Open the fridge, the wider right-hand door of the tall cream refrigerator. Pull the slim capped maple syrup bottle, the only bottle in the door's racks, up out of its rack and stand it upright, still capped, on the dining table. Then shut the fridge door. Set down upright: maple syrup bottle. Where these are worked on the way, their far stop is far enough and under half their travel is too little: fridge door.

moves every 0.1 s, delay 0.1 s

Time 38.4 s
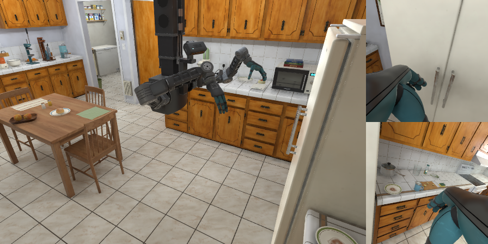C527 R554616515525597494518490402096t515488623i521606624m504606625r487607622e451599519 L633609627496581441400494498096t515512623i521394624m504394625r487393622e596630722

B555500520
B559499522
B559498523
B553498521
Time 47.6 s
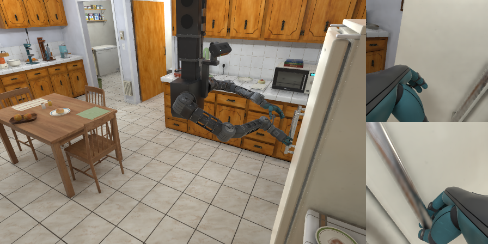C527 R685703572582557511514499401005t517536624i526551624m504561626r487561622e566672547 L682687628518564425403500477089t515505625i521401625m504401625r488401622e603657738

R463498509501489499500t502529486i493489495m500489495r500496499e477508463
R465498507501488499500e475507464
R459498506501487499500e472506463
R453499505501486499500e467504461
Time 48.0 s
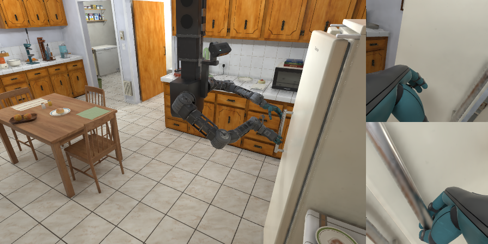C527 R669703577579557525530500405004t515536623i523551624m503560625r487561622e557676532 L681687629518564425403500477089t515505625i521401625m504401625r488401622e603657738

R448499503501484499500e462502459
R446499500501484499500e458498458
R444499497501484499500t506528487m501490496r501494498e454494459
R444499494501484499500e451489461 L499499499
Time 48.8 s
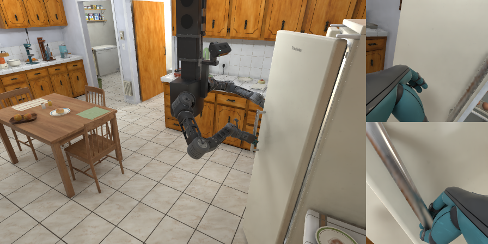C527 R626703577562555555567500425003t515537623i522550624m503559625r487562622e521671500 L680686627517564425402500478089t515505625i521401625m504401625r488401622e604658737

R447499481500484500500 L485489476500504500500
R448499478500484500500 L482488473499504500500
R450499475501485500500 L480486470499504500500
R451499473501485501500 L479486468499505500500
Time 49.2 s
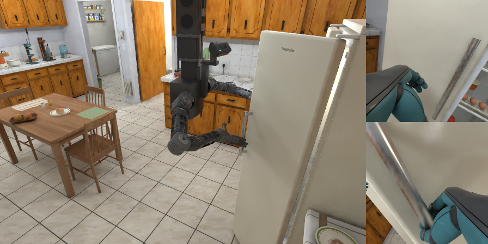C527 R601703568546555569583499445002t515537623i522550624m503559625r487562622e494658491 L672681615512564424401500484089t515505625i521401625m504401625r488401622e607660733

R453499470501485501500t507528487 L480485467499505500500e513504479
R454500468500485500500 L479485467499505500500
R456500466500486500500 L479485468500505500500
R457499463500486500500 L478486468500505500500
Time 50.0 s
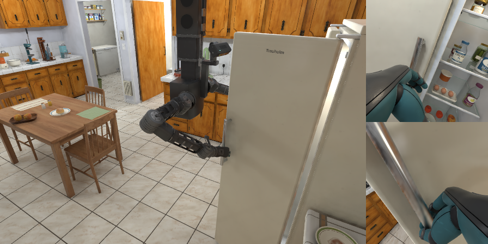C527 R563703539515556582598499482001t516538623i522550624m503558625r487562622e459629498 L653668588501562422400500498089t515505625i521401625m504401625r488401622e616665714

R469500452499488501500 L475486469500505500500e510500471
R471500450499489501500 L475485469500505500500
R475500449499490501500 L475485470499505500500
R478500448499490501500 L475485471499505500500
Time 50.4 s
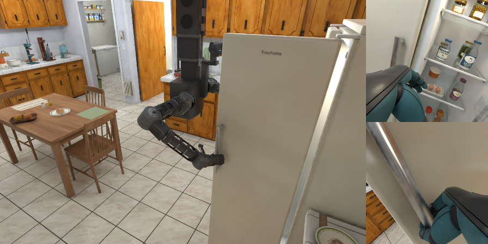C527 R549703519502557582600499498000t517539623i522550623m503558625r487562622e456625500 L643662575496562422400500505089t515505625i521401625m504401625r488401622e621665702

R481500449499490501500t504526488m501493497r501493498 L474486471500505500500
R485500451499491501500 L474485471500505500500e506493469
R489500456499492501500t503526488i498488495m501492497 L474486471500505500500e505492469
R492500460499493501500r501492497 L474485472500505500500e503493468
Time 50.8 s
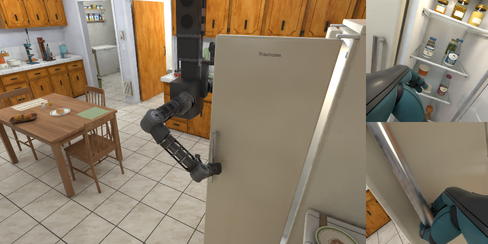C527 R541703498491558581599500512000t517540622i522550623m504558625r487563622e460628497 L631656563490562422401500513089t515505625i521401625m504401625r488401622e623664688

R494500464499494500500 L475486473500504500500e502494469
R496500467499495500500 L476487475500504500500e501493471
R498500473499496501500 L480489478500504500500e500493475
R499500477499496501500i498487494 L483490481500503500500
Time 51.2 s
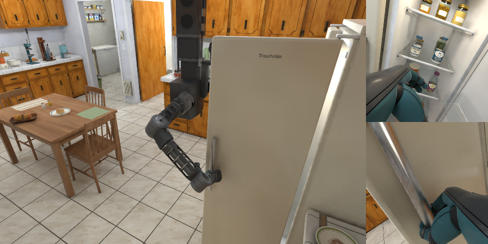C527 R537703484484559579598499520000t517540622i522550624m504556625r487562622e466634494 L621650552485562423402500519089t515505625i521401625m504401625r488401622e624661675

R500500481499497500500 L487492485500502500500
R501500485499498500500i497488495 L490495489500502500500
R501500492i495491496m500494497 L494497494
Ri496490495
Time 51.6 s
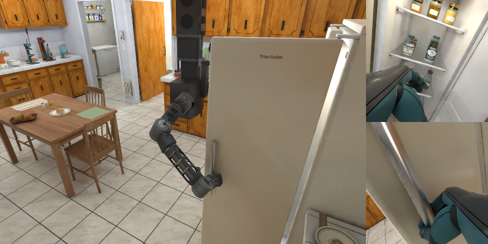C527 R536703476481559578597500524000t517541622i523549624m504555625r487562622e471639492 L615648546483562424402500522089t515505625i521401625m504401625r488401622e624659667

R502500500i498486494m500495498
Ri499485493m500496498
Rt503519492i498489495m500497499r500494498 L499501498
R502499500t501507498i499497499m500499500r500498499 L493507487
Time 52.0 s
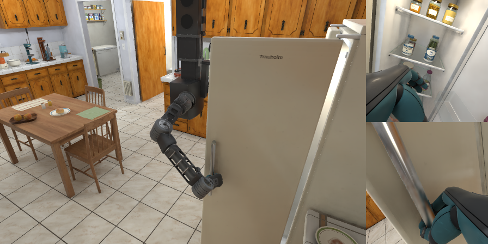C527 R536703476481559578597500524000t516541622i522549624m504554625r487562622e472639492 L615647546483562424402500522089t515505625i521401625m504401625r488401622e624659667

R502497500t500499500i500502500m500501500r500501500 L485514474499499500500
R502495500t500497500i500504500m500503500r500503500 L479518465e489505469
R502495500t500496499i500506500m500505499r500505500 L477521462e487503466
R501496500t500482501i500521501m500513500r501514500 L478521461e485503466
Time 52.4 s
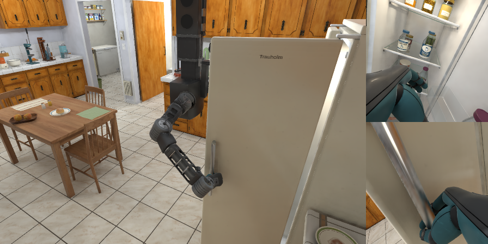C527 R537702476481560578597500524002t515537623i522552624m504556625r487564622e471639492 L608653535483561423402500521089t515505625i521401625m504401625r488401622e621660658

R500496500t500467501i500525502m500524501r501519501 L478521464e483505468
R500496500t500473501i499520501r501513500 L480517469e486500473
R500497501t500488500i499514500m500514500r500507500 L485514476500499501500e493490480
R500498501t499500500 L492507486e498488489
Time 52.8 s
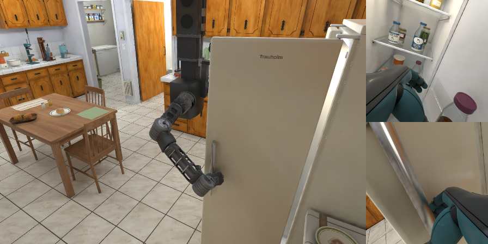C527 R537700476481560578597500524051t516510624i522575626m504577626r488581622e471638492 L600661522483562423402500521089t515505625i521401625m504401625r488401622e614661645

hold
Rt500502500m500501500
hold
hold
hold
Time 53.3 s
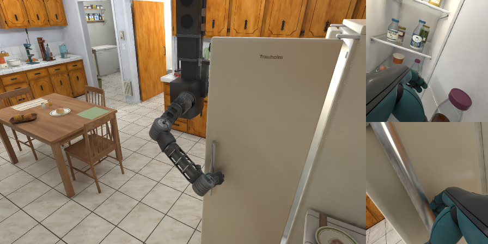C527 R537700476481560578597500524057t515511624i521583626m504583625r488583622e471638493 L598663518484561423402500521089t515505625i521401625m504401625r488401622e614658642

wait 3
L498506491500500499500t500496500i500506500m500505500r500505500e499493494
L496512481e497485487
L494515474t500496500m500505500r500504500e494481482
L493515473t499500500i500502500m500501500e492479481
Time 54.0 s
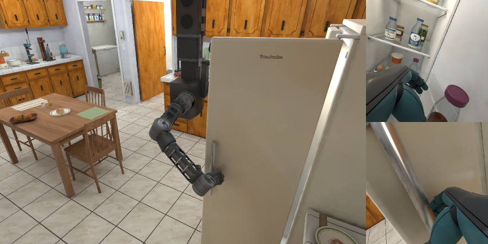C527 R537700476481559578597500524057t515511624i521583626m504583625r488583622e471638493 L597666513484562423402501520080t515501625i521407625m504406625r488405622e613655640

L494514475t500495501i500504501m500502500r500501500e491480482
L496512479t500498500i500500501m500501500e489490483
L497509484t500497500i500502500e490499488
L497507489t500494500i500504500m500502500e492502491
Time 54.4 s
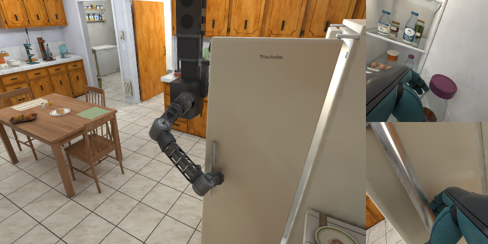C527 R537700476481560578597500524057t515511624i521583626m504583625r488583622e471638493 L595671504484561423402501520075t515498625i521409626m504407625r488406622e609648632

L499504494t500489500i500507500m500504500
Lt500502499i500497500m500499500
L500500500t500506499m500498500
hold
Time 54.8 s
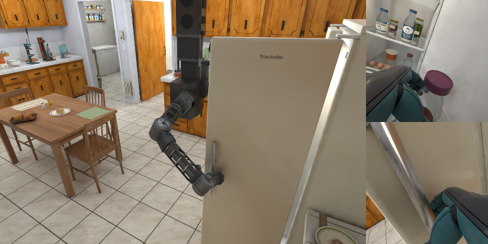C527 R537700476481560578597500524057t515511624i521583626m504583625r488583622e470638493 L595673501484562423402501520069t515494625i521411626m504409625r488407622e607649629

hold
Li500499500
R501499496 Lt500487500i500511500m500512500r500512500
R503497488
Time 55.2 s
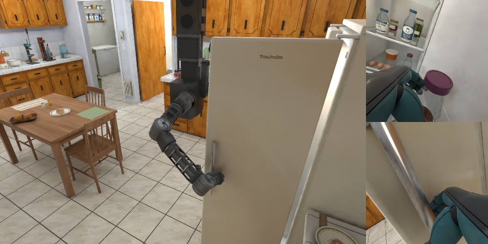C527 R537700476481560578597500524057t515511624i521583626m504583625r488583622e470638493 L595673501484562423402501520076t515498624i521408626m504408625r488407622e607649629

R505495478 Lt500488500i500510500m500512500r500512500
R508494470 Lt500490500i500511500m500501500r500511500
R505493467500501500500 Lt501491499i500504499m500503499r500503500
R498492467500503500500 Lt501478496i500509498m500506498r500503500
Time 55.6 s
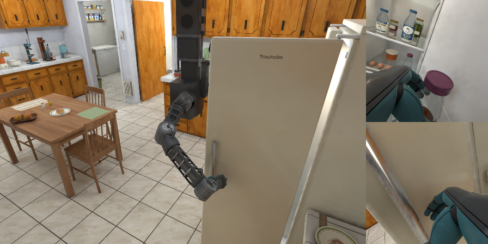C527 R539697466481559578597500523057t515511624i521583626m504583625r488583622e477643491 L595673501484562423402501520054t515488625i521421626m504417626r487421622e607649629

R487491470500507501500 Lt502467492i499514497m500510498r500504499
R478492474499511500500 Lt502469493i499515498
R471492478499513500500 Lt502467492i500519497m500514498
R468493480499513500500
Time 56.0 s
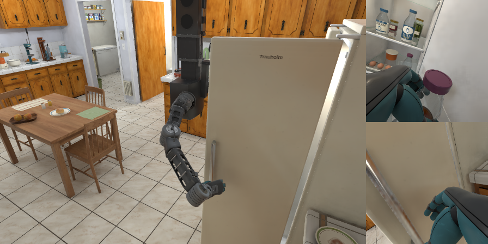C527 R533694454491560580599500511057t515511624i521583626m504583625r488583622e483646490 L595673501484562423402501520051t516485624i521420625m504418625r487421622e607649629

R470493481500513500500
R474494483500511500500 Li499518497
R482496488500508501500 L500495500
R492498495 L500488500
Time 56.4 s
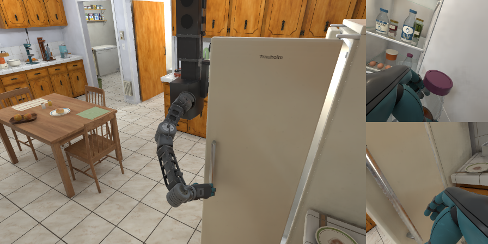C527 R522691446505560580600500494057t515511624i521583626m504583625r488583622e477643491 L595673501484562423402501520051t515485624i521421625m504419625r487421621e607649629

L500477500e502484499
L500469500e504471500
L500460501e504462500
Re500500500 L501456504e504460503
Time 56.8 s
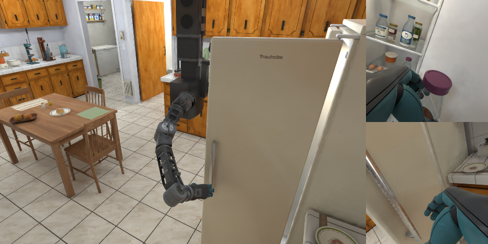C527 R520691446506560580600501492057t515511624i521583626m504583625r488583622e476642491 L595663501484561423402501520051t515486624i520421625m504419625r487421621e608642629

L503460514500501500500t501467491m501512497r501505499e510461513
L506474530e518468525
L509487542
L510495545
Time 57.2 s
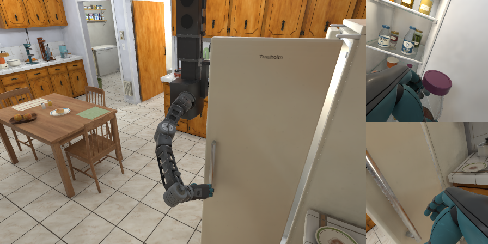C527 R521691446506560580600501492057t515511624i521583626m504583625r488583622e476643491 L596649510484561423402501521051t515486624i521421625m504419625r487421621e612627634

L509498542
L508499537500500500500
L506499526
hold
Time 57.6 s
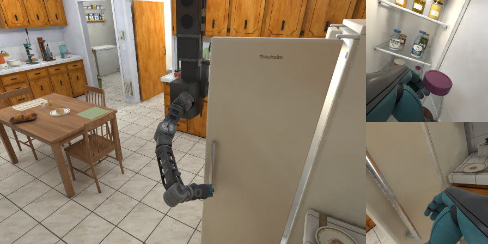C527 R521691446506560580600501492057t515511624i521583626m504583625r488583622e476642491 L600648526484561423402500521051t515486624i521422625m504419625r487421621e621627649

L501499502
hold
hold
B499500499
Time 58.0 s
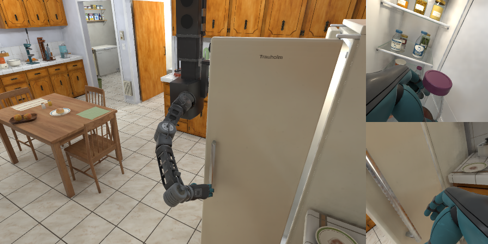C527 R521691446506560580600501492057t515511624i521583626m504583625r488583622e476642491 L600648528484561423402500521051t515486624i521422625m504419625r487421621e622628652

B498500496
B496500491
B494501486
B493501481
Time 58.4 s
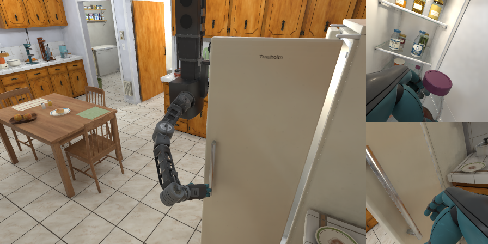C527 R516691446507560580600501491057t515511624i521583626m504583625r488583622e474642492 L598648527482561423403500523051t515486624i521422625m504419625r487421621e622628651

B491500476
B488501471
B485501466
B482500462
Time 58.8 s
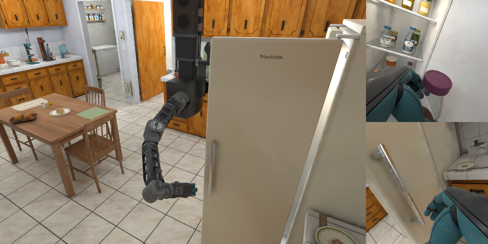C527 R499691449513560579599500483057t515511624i521583626m504583625r488583622e461642497 L586648523477561425405500530051t515486624i521422625m504419625r487421621e620628646

B480500458
Lt500467491 B477500454
L500500501 B473498450
B469497445
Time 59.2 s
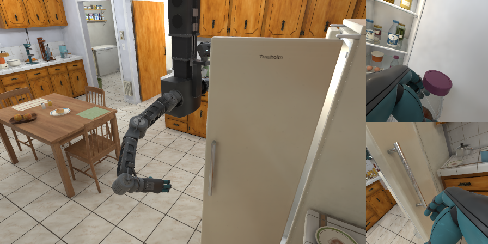C527 R468691456523560576596500470057t515511624i521583626m504583625r488583622e438642508 L563648518467562428409500542051t514486624i521422625m504419625r487421621e613628636

B466496441
B463493438
B459490435
B455488431
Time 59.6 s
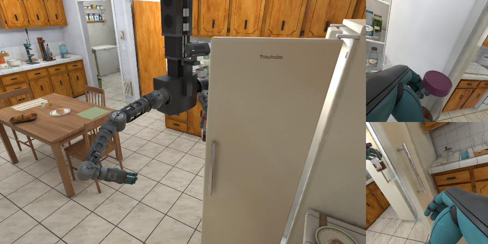C527 R423691472536560571589500454057t515511624i521583626m504583625r488583622e404642528 L528648517455562435418500557051t513486624i521422625m504419625r487421621e599628624

Lt503466491i500517497r501505500 B452485428
B450480425
B448476423
B445472421
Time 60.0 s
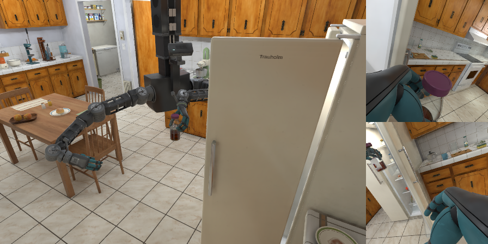C527 R368691501551560562577500436057t515511624i521583626m504583625r488583622e364642558 L481648522442562446432500573051t513486624i521422625m504418625r488421622e574628612

B444467419
B443461416
B444456415
B445451414
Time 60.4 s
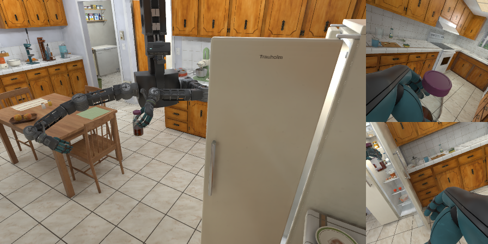C527 R310691543564560547559500419057t515511624i521583626m504583625r488583622e320642601 L424648537431561462452500588051t514486624i521422625m504418625r488421622e537628602

B446447413
Lt504466491 B449443411
B453439411
B457435411
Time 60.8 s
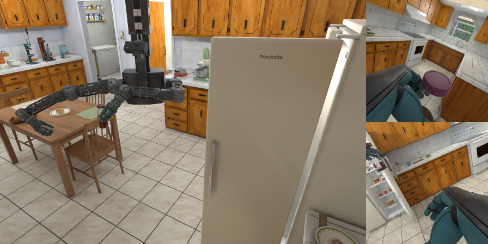C527 R254691599574560529536501407057t515511624i521583626m504583625r488583622e280642651 L362649563424562481476500597051t514486624i521422625m504419625r488421622e490628597

B461433412
B466432412
B472431412
B477431413
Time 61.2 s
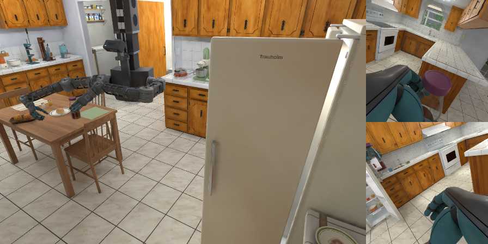C527 R208691660579560509511501401057t515511624i521583626m504583625r488583622e247642705 L304649597421562501502500600051t515486624i521422625m504419625r488421622e437628598

B481432414
B486434415
B492437417
B496440419
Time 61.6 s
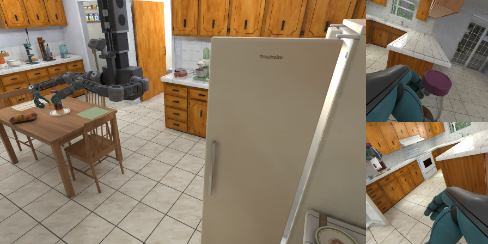C527 R178691721579560489486501401057t515511624i521583626m504583625r488583622e227642756 L254649637424561521527500596051t515486624i521422625m504419625r488421622e383628605

B499443422
B502447424
B505452427
B508457429
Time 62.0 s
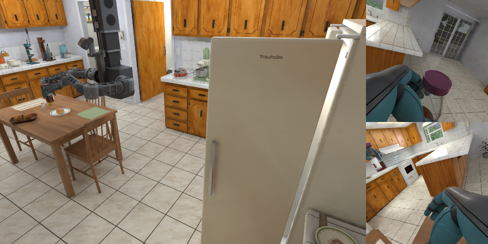C527 R163691775574560471463500407057t515511624i521583626m504583625r488583622e219642799 L218648675431561538548500588051t515486624i521422625m504419625r488421622e336628616

B509461432
B509465436
B510469440
B510473443
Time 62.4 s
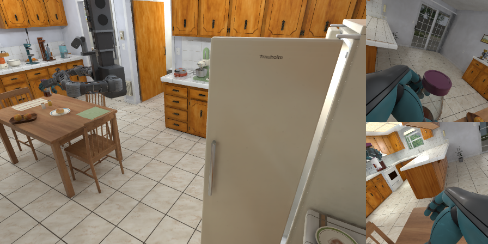C527 R161691818567560457446501416057t515511624i521583626m504583625r488583622e221642832 L196649709440561551565500576051t515486624i521422625m504419625r488421622e299628629

B510477447
B510481451
B509484456
B508486460
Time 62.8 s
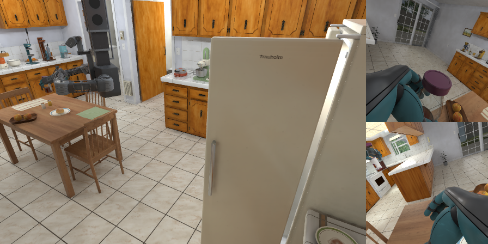C527 R167691847560560447434500425057t515511624i521583626m504583625r488583622e228642853 L184648734448561559575500566051t515486624i521422625m504419625r488421622e272628640

B507488464
B506490468
B505493473
B504495478
